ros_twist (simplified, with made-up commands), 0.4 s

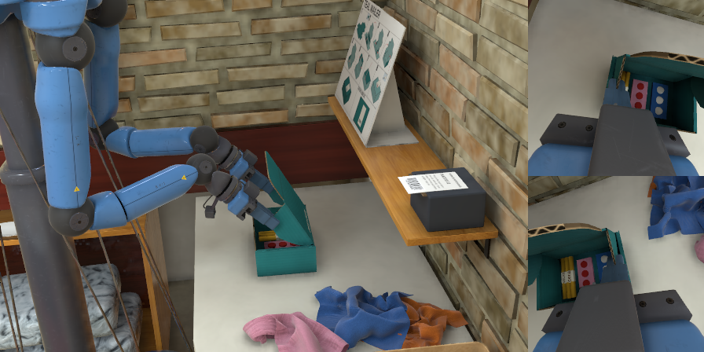R 466 -78 147, 73 -1 -68, -4 -100 -3, 2. L 465 126 146, 73 3 -69, 6 -100 2, 2. Base. Camera 445 -1567 946, 0 91 -41, 100 -3 -6

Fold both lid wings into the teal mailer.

right_twist: {linear: {x: -0.042, y: -0.001, z: -0.080}, angular: {x: -0.01, y: -0.74, z: 0.00}}
right_gripper: {position: 0.000}
left_twist: {linear: {x: -0.040, y: 0.000, z: -0.078}, angular: {x: 0.02, y: -0.74, z: 0.00}}
left_gripper: {position: 0.000}
cmd_vel: {linear: {x: 0.000, y: 0.000}, angular: {z: 0.000}}
